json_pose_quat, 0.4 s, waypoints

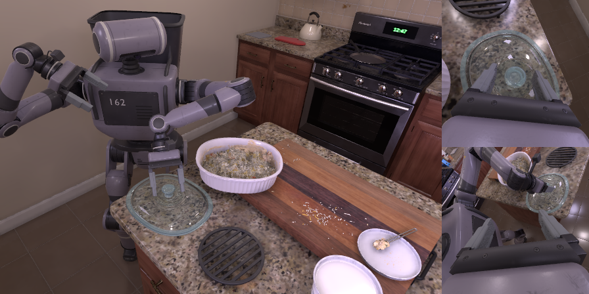R 334 -48 291, 3 81 -58, 95 -21 -25, 94. L 506 186 60, 63 16 -76, 26 -97 1, 75. Camera 1197 304 707, -82 5 -57, 2 100 4
{"right": {"position": [0.334, -0.048, 0.291], "rotation": [0.365, -0.727, -0.511, -0.277], "gripper": 0.094}, "left": {"position": [0.506, 0.186, 0.060], "rotation": [0.042, -0.930, -0.123, -0.345], "gripper": 0.075}}

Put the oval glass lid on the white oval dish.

{"left": {"gripper": 0.035}}
